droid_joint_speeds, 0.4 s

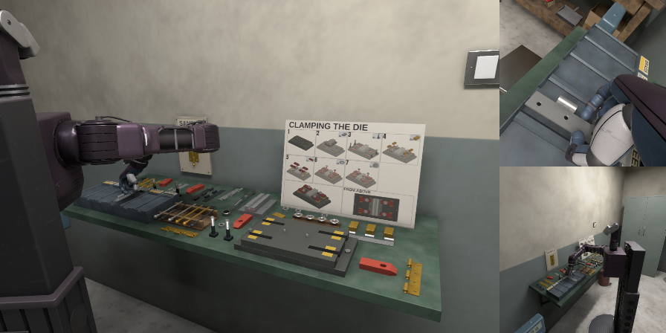R joints 78 48 -92 114 85 -54 8, 418 -62 56, -23 -3 -97, 48 86 -14, 9, tips 14 24 91, 15 53 92, 6 38 53, -9 36 47, -18 35 43. Torso joints 665. Base. Camera -653 -511 469, 96 1 -29, -1 -100 -5

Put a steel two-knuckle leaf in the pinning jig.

[-0.05, 0.00, -0.02, -0.02, -0.04, 0.04, -0.02, 1.00, 0.000, 0.000, 0.000, 0.000, 0.000, 0.000, 0.000, 0.000, 0.000, 0.000, 0.000, 0.000, 0.000, 0.000, 0.000, 0.000, 0.000, 0.000, 0.000]
